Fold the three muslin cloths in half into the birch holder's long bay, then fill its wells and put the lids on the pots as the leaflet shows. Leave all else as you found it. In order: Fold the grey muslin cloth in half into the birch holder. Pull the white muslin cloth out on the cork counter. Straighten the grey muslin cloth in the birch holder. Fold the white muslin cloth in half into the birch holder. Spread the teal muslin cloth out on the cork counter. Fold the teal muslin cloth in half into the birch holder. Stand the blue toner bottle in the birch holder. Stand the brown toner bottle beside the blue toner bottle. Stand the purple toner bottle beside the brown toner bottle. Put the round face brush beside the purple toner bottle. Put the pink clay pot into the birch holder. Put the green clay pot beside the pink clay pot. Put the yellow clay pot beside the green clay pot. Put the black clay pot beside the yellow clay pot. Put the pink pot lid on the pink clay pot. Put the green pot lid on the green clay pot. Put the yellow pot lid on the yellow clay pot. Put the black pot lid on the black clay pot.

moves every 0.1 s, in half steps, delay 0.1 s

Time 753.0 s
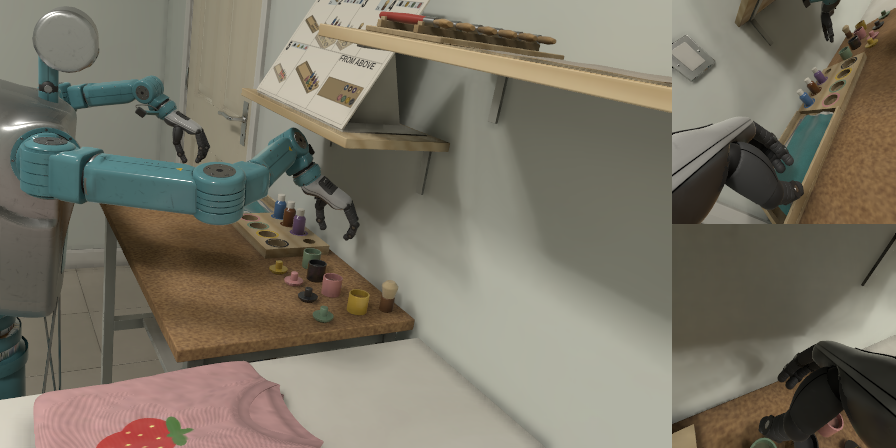C518 R519616582515594531590500456050t515514624i521579626m504579625e461583513 L412612682518598500402518502023t515472624i521435625m504434625e311586695

R546504420500510500500
R546504422500510500500e493496458
R544504420500510500500
R544502420500510500500
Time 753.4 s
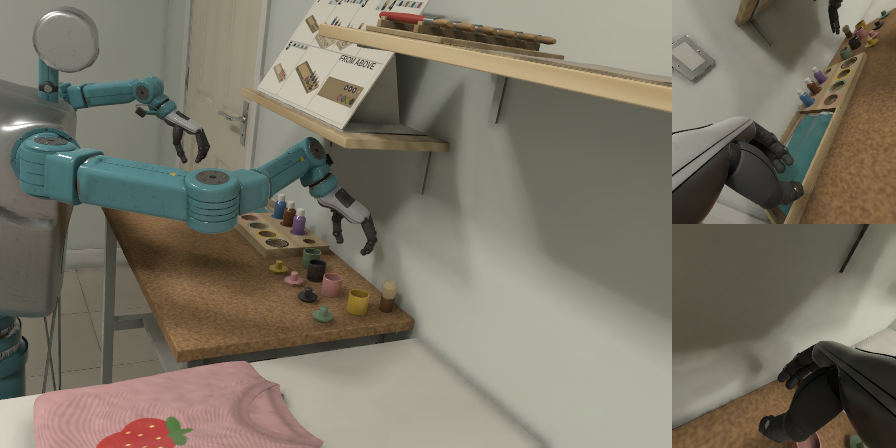C518 R529617565517594530587500450050t515514624i521579626m504579625e460583503 L412612682518598500402518502023t515472624i521435625m504434625e311586695

R544504420500510500500
R543504427500510498500
R537504435500508498500
R528502450500506500500
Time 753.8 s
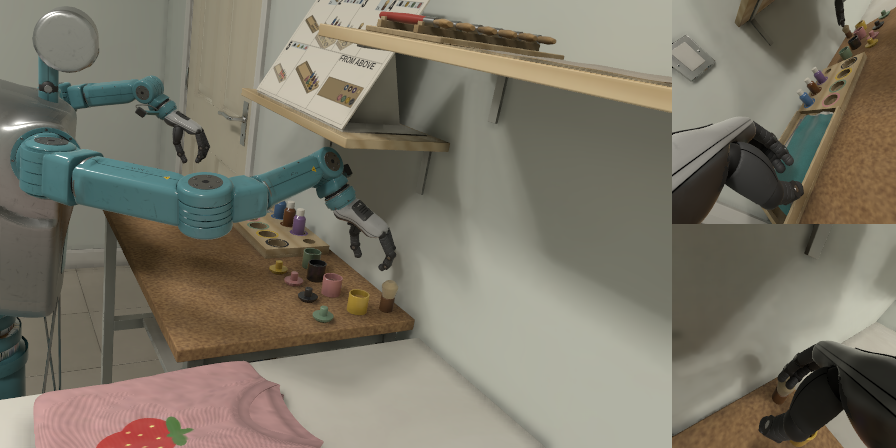C518 R539617548519594529582500443050t515514624i521579626m504579625e458584496 L412612682518598500402518502023t515472624i521435625m504434625e311586695

R521502462500504500500
R514502475
hold
R500498498500502500500
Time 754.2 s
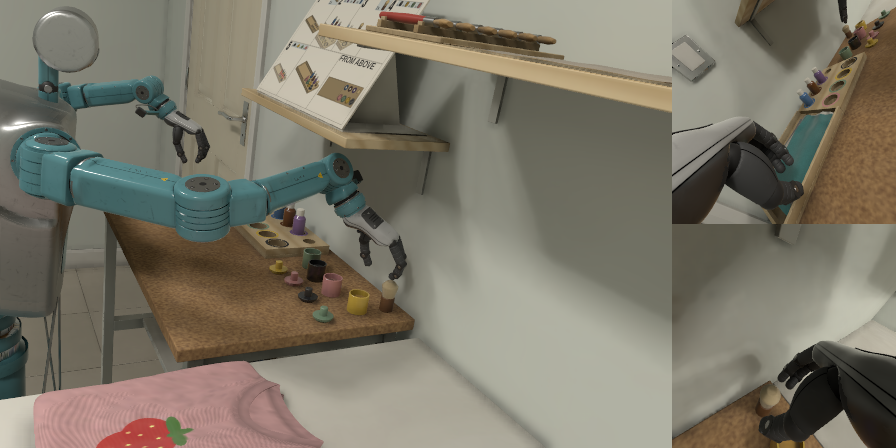C518 R542618542520594528581501442050t515514624i521579626m504579625e458584495 L412612682517598500402517502023t515472624i521435625m504434625e311586695

hold
R500500502
hold
R504504502498500500500
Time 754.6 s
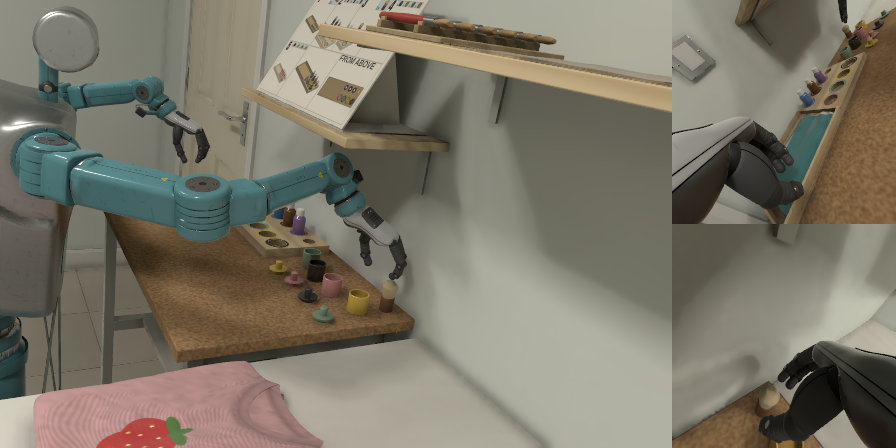C518 R542618542520594528581501441050t515514624i521579626m504579625e458584495 L412612682517598500402517502023t515472624i521435625m504434625e311586695

R510506501496500502500
R518510501494500504500
R522514498492500505500
R522522500492500505500
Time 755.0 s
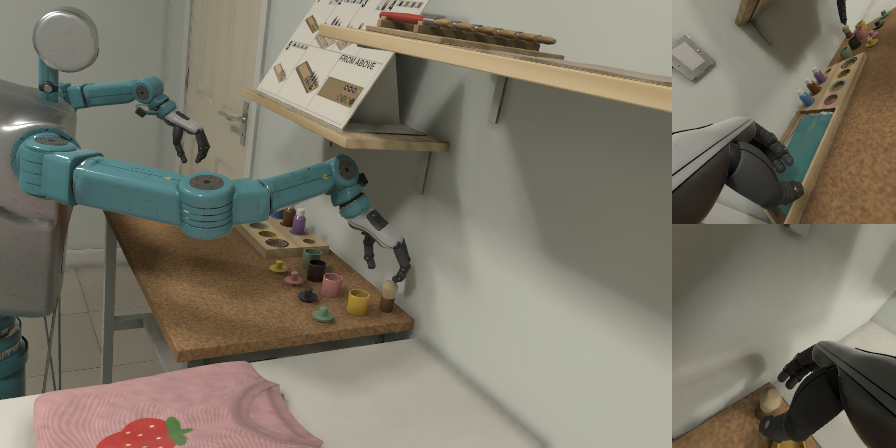C518 R545619542518595525581501441050t515514624i521579626m504579625e459584498 L412612682517598500402517502023t515472624i521435625m504434625e311586695

R520530500492500505500e507500534
R514538499494500502500e504506522
R508540499e501512508
R502538500
